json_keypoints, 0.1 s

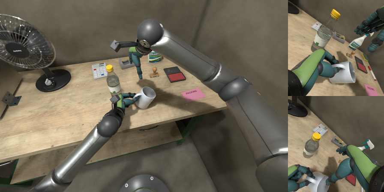R 575 0 212, 0 0 -100, 95 30 0, 96, tips 15 -12 123, 21 106 124, 4 106 125, -13 107 122, -28 104 102. L 505 6 87, 47 -80 -36, -83 -55 14, 0, tips 15 -41 123, 23 -50 125, 6 -49 123, -10 -43 56, -22 -41 51. Camera 126 -5 565, 62 -4 -78, -7 -100 0
{"right": {"points": [574.7, -0.3, 332.2, 519.3, -17.8, 212.2, 629.9, 17.3, 212.2], "thumb": [14.9, -12.0, 123.1], "index": [21.1, 105.6, 124.2], "middle": [3.9, 106.3, 125.3], "ring": [-12.6, 106.7, 121.6], "little": [-28.2, 104.3, 102.2]}, "left": {"points": [448.0, 102.9, 130.7, 496.3, 0.9, 88.5, 512.8, 11.9, 85.7], "thumb": [14.7, -41.0, 123.3], "index": [23.0, -50.1, 125.2], "middle": [6.1, -49.3, 123.1], "ring": [-9.9, -42.8, 55.8], "little": [-21.7, -41.4, 51.2]}}

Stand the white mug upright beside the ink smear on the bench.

{"right": {"points": [574.4, -0.2, 332.2, 519.1, -17.7, 212.2, 629.6, 17.5, 212.2]}, "left": {"points": [443.0, 122.9, 119.8, 491.2, 20.9, 77.7, 507.7, 31.8, 74.9], "thumb": [16.3, -51.4, 119.5], "index": [21.4, -43.6, 122.6], "middle": [5.5, -46.5, 122.0], "ring": [-10.1, -42.6, 55.8], "little": [-21.0, -40.6, 51.9]}}
